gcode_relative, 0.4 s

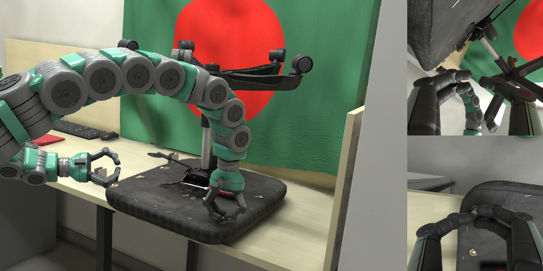R 657 -586 75, 0 0 -100, 1 100 0, 1, tips 0 -11 127, 12 10 131, -12 4 128. L 681 -235 152, 58 -82 1, 58 42 70, 11, tips 0 15 130, 12 -13 131, -12 -14 131. Camera -406 -931 591, 90 36 -25, 39 -92 7

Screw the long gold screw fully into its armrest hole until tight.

T1 G91 G1 X-1.5 Y-4.7 Z0.0 A0.1 B0.1 C-51.4 S0.0
T1 M100 (thumb) 0.0 -3.7 3.3
T1 M100 (index) 0.0 2.5 2.1
T1 M100 (middle) 0.0 2.5 2.6
T2 G91 G1 X0.1 Y0.1 Z0.0 A0.0 B0.0 C0.0 S10.9
